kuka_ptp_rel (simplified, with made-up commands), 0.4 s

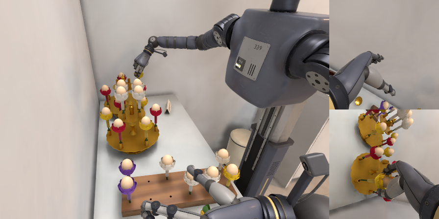R joints -30 66 35 76 109 -66 -104, 400 -632 242, 36 -21 -91, 51 86 0, 43, tips 15 17 124, 24 74 126, 7 76 125, -10 41 59, -22 40 54. L joints -40 62 24 124 51 -1 90, 479 322 407, 54 -83 -16, -84 -53 -10, 96, tips 15 12 123, 21 -106 124, 4 -106 125, -13 -107 122, -28 -104 102. Torso joints 824. Base. Camera 554 507 691, -24 -81 -53, -96 26 3

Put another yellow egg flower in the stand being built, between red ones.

R: PTP_REL {A1 -1.21, A2 -1.31, A3 1.04, A4 1.28, A5 -1.38, A6 0.90, A7 -0.40}
R: GRIP(28.3)
L: PTP_REL {A1 -0.05, A2 0.02, A3 0.03, A4 -0.01, A5 0.01, A6 0.04, A7 0.01}
